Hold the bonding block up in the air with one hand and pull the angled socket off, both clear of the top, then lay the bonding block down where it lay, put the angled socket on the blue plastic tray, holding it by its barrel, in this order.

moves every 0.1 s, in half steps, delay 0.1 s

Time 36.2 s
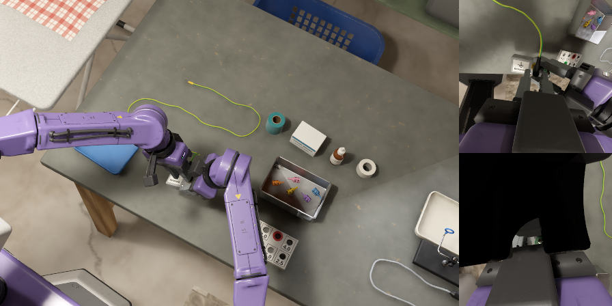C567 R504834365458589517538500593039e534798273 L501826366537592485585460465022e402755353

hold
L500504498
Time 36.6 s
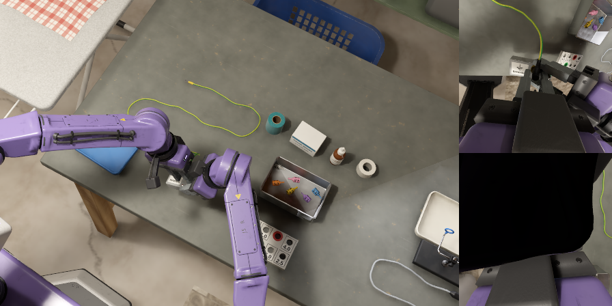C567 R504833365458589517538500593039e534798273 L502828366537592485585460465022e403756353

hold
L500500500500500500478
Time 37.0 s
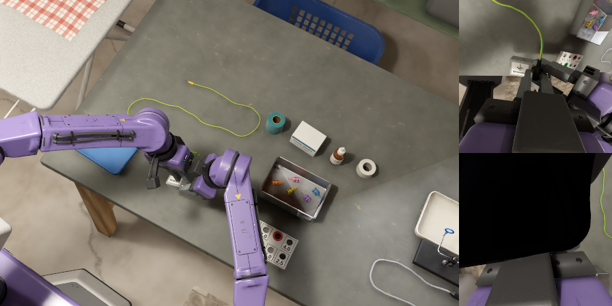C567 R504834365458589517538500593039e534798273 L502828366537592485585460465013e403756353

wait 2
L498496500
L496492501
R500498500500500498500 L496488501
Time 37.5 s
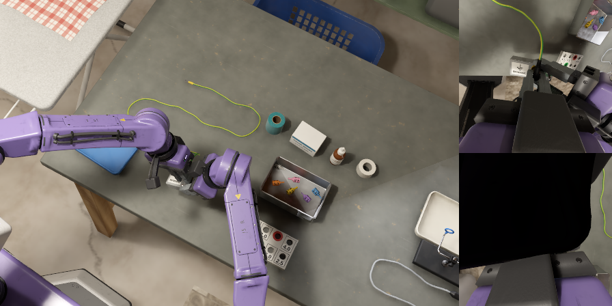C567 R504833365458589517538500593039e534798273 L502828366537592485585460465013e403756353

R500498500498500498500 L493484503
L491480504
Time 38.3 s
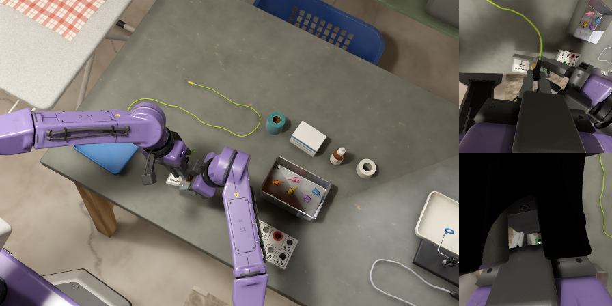C567 R504833365460590516538501592039e534797274 L500823367538591485585460465013e400753353

L491480502
L496486501
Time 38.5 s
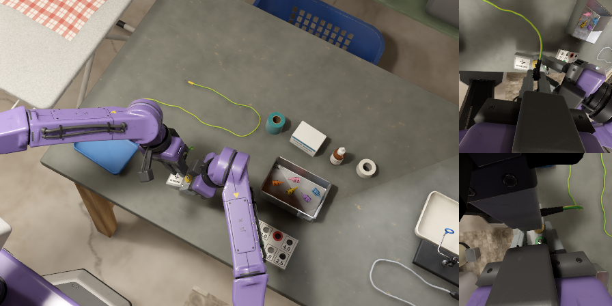C567 R504833365460590516538501592039e534797274 L499820368538591485585460465013e399752353

hold
hold
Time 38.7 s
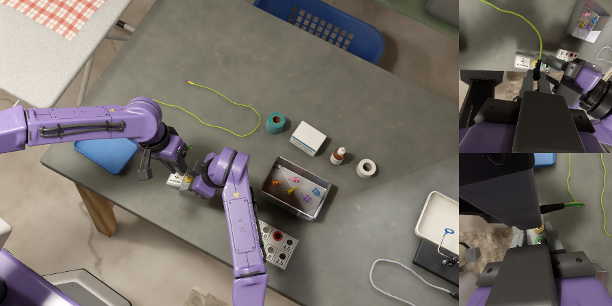C567 R504833365460590516538501592039e534797274 L498819368537592485585460465013e398752353

hold
hold
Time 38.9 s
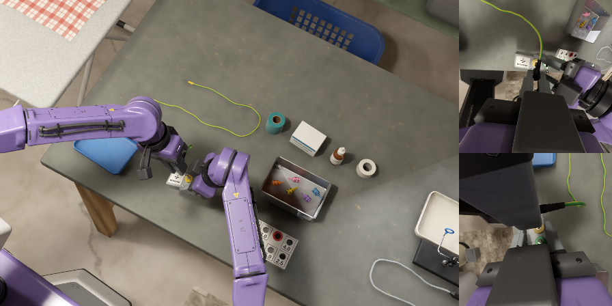C567 R504833365460590516538501592039e534797274 L498819368537592485585460465013e398752353

hold
hold
L500500500
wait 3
R502508498501500504500 L480502508
R507518497504500509500 L459506520
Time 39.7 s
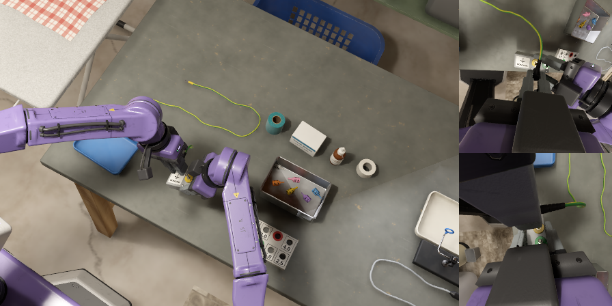C567 R504833365460590516538501592039e534797274 L498819368537592485585460465013e399752353

R513528495507500516500 L433510535
R516536491510500521500 L415514543502500502500
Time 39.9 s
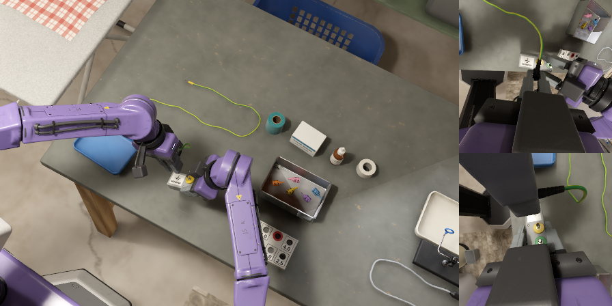C567 R505835365457588517538501592039e534798273 L494819370538591485585459465013e396751353

R522542490511500525500 L404520549
R527548489513500527500 L397526552
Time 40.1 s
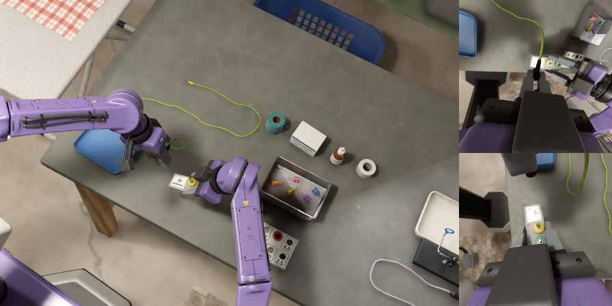C567 R506839364451585520538500592039e535801271 L487821374538592486585460465013e391748355

R529550488512500529500 L395532553499500504500
R527552487512500529500 L395538553
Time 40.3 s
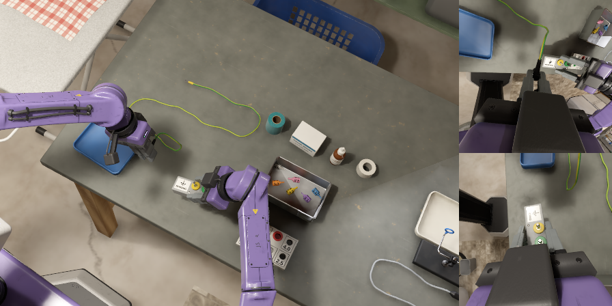C567 R509843363444580523538500593039e535804268 L478823378537592486585460465013e384746357

R527552487513500527500 L399546552
R525552489511500525500 L404554549
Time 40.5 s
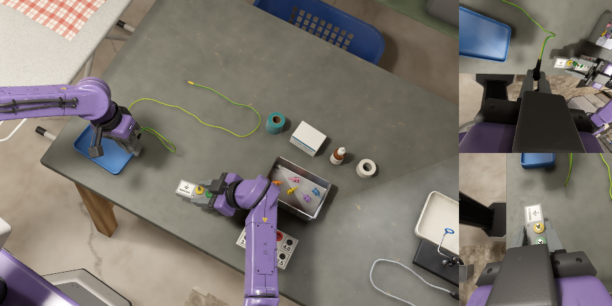C567 R511848362437573525538500593039e536808265 L468827383537592485585460466013e378745359

R518548492510500521500 L410564546502500502500
R513544495507500514500 L418574542
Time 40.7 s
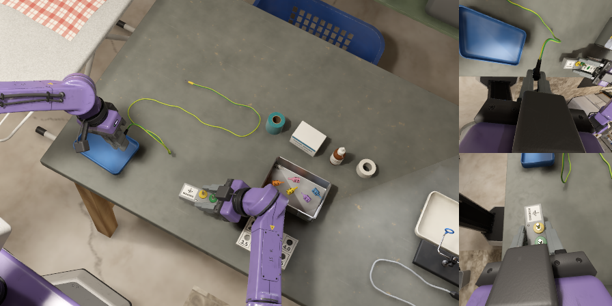C567 R513853361431567528538500593039e536811264 L460832388537592485585461465013e372746362

R509536496504500509500 L429584534501500504500
R505526497 L445588527
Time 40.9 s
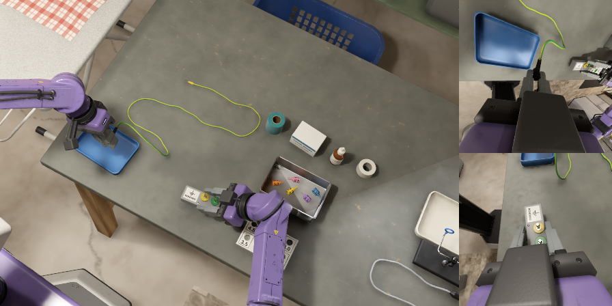C567 R514857361429564529538500593039e536813263 L453838391536592486585461465013e368746365

R502516498 L463580519
R500510500 L477566512
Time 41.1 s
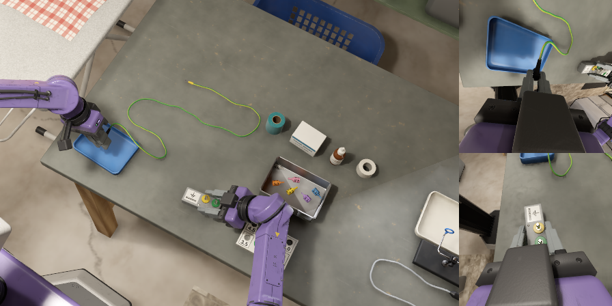C567 R515859361428563529538500593039e536814263 L448846394535593486586462465013e367748368

R500506500 L489540506
L494518501
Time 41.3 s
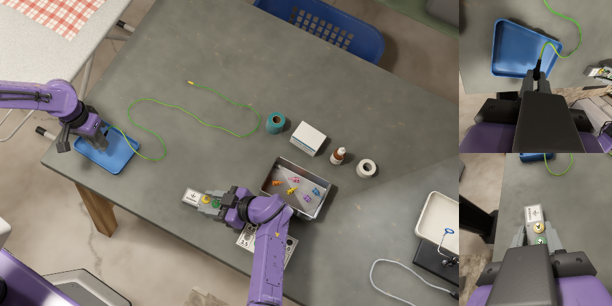C567 R515860361428563529538500593039e536815263 L447852395535593486586462465013e368750370

hold
hold
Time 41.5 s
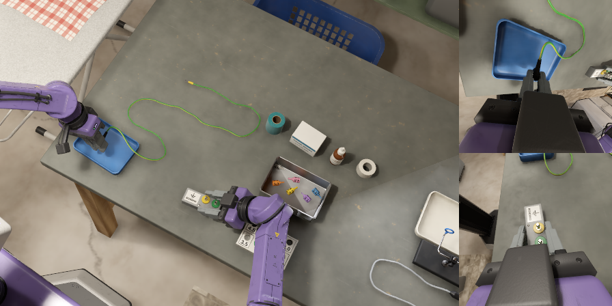C567 R515860361428563529538500593039e536815263 L446853395535593486586463465013e368751371

hold
R500500500500500500533
hold
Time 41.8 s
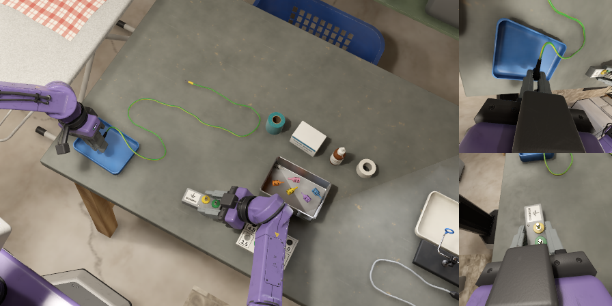C567 R515860361428563529538500593039e536815264 L446853395535593486586463465013e368751371

hold
hold
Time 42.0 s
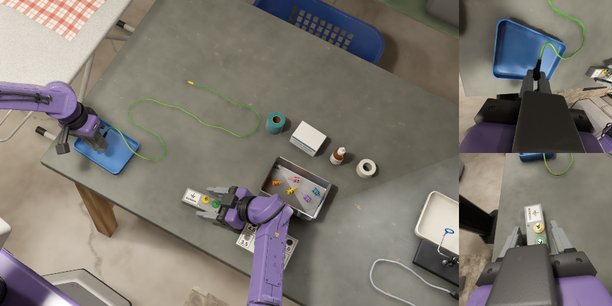C567 R515860361428563529538500593072e536815264 L446853395535593486586463465013e368751371

R500498498 L500502500
R511484494 L500506500
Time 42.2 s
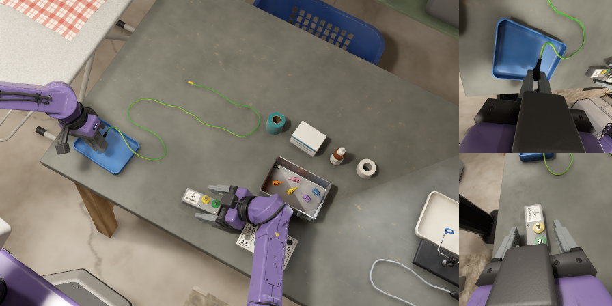C567 R515860361428563529538500593072e536815264 L446853395535593486586463465013e368751371

R525466489e500494490 L500514500
R543440482e501486488 L500520500
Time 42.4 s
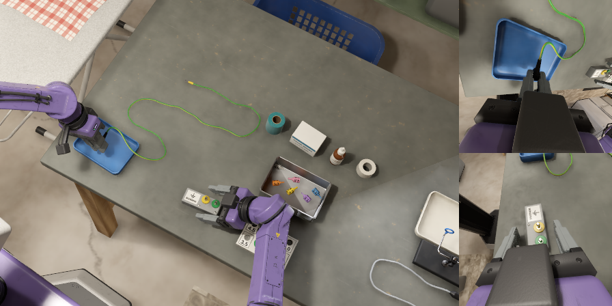C567 R516859360428563529538500593072e536815263 L446854395535593486586463465013e368751371

R549422480 L500526500
R552408478 L500526500
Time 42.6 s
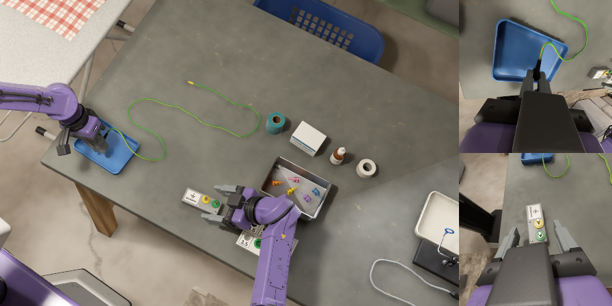C567 R520853359428563530538500593072e536814262 L446856395535593486586463465013e369751372

R547404481 L498526500
R540414484 L498520500
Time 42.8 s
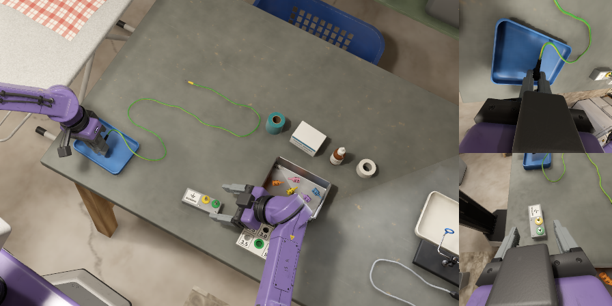C567 R524845357428563530538500593072e536811262 L446858395535593486586463465013e370752373

R529432488 L500514500
R516458493
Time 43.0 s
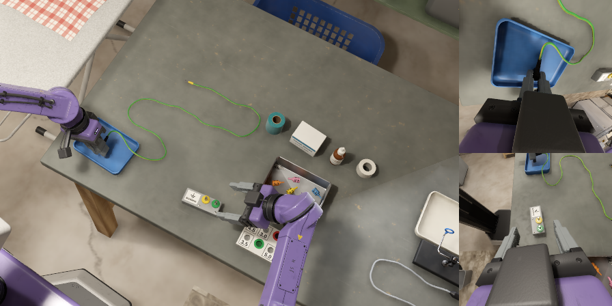C567 R528837355428563530538500593072e536808261 L446860395535593486586463465013e371753374

hold
L500500500
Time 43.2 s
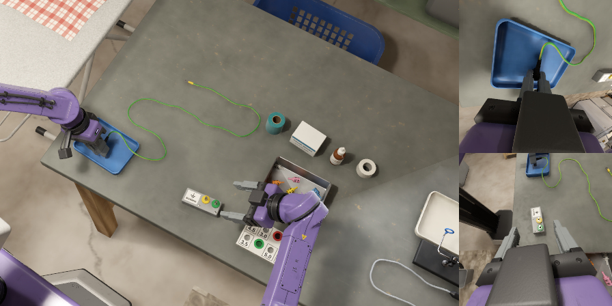C567 R529834355428563530538500593072e536807262 L446861395535593486586463465013e371753375

hold
hold
L500500500500500500523
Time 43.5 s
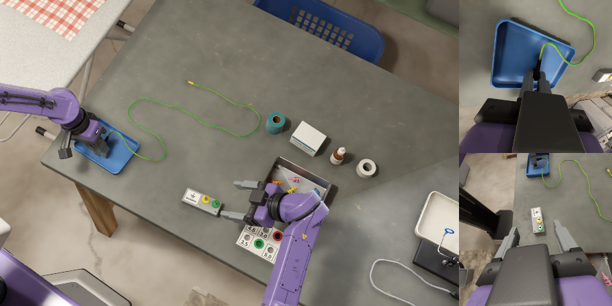C567 R529834355428563529538500593072e536807262 L446861395535593486586463465013e371753375

hold
hold
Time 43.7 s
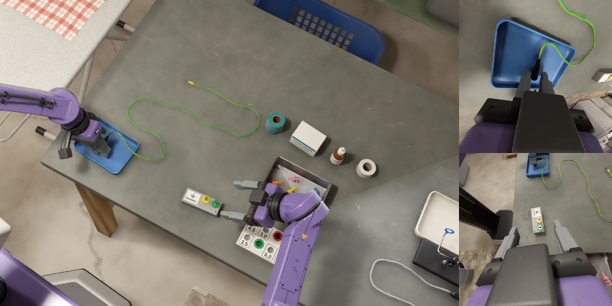C567 R529834355428563529538500593072e536807262 L446861395535593486586463465035e371753375

hold
L498492502
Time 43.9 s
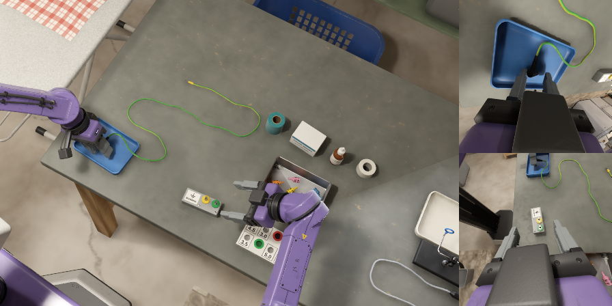C567 R529834355428563529538500593072e536807262 L446861395535593486586463465036e371754375

L493478503
L489458504
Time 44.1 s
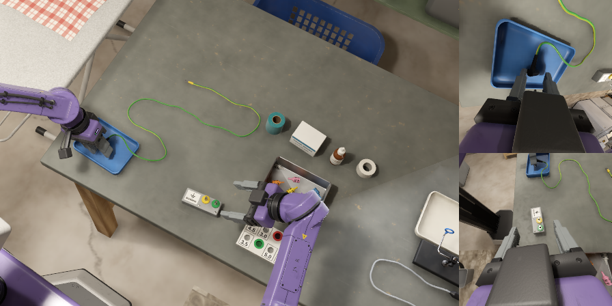C567 R529834355428563529538500593072e536807262 L446860395535593486586463465036e371753375

L487438503e463480482
L487424505e458476475
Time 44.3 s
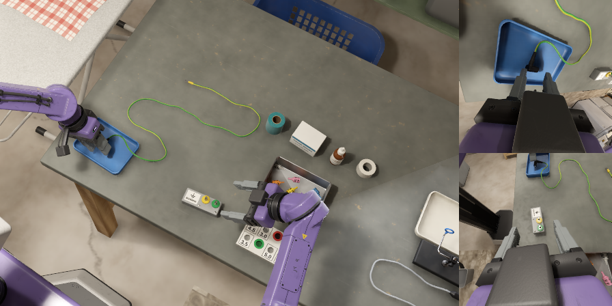C567 R529834355428563529538500593072e536807262 L445856395535593486586463465036e369752373

L487414505
L489412506
